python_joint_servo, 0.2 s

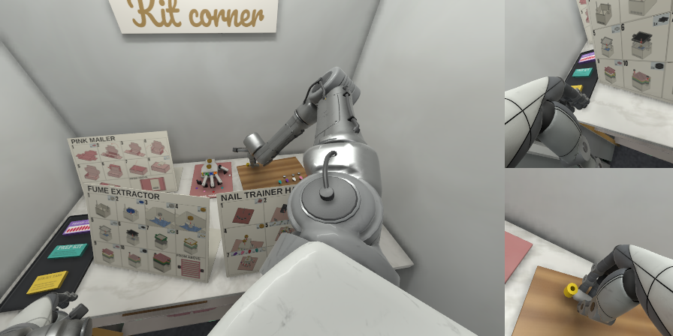R joints 72 90 -122 104 34 -47 128, 535 -637 63, 0 0 -100, 52 -85 0, 11, tips 16 37 134, 26 63 136, 6 64 135, -11 47 60. L joints 13 9 -33 138 -9 -114 34, 468 134 133, 0 0 -100, -100 0 0, 104, tips 9 10 133, 25 -112 135, 6 -113 135, -11 -113 131. Torso joints 794. Base. Head -53 41. Camera 105 -70 660, 45 -60 -66, -79 -61 0
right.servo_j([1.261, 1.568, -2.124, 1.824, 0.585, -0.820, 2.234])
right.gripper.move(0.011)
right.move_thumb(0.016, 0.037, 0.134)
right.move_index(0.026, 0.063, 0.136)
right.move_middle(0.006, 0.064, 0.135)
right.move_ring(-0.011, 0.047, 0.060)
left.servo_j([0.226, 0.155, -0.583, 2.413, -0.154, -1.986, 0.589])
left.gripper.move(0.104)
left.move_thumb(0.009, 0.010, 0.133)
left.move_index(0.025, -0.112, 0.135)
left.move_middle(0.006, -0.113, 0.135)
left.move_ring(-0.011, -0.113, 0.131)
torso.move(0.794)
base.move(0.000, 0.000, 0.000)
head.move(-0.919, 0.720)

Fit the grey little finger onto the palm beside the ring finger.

right.servo_j([1.270, 1.548, -2.103, 1.853, 0.684, -0.947, 2.321])
right.gripper.move(0.000)
right.move_thumb(0.017, 0.059, 0.126)
right.move_index(0.024, 0.052, 0.132)
right.move_middle(0.006, 0.054, 0.131)
head.move(-0.917, 0.721)
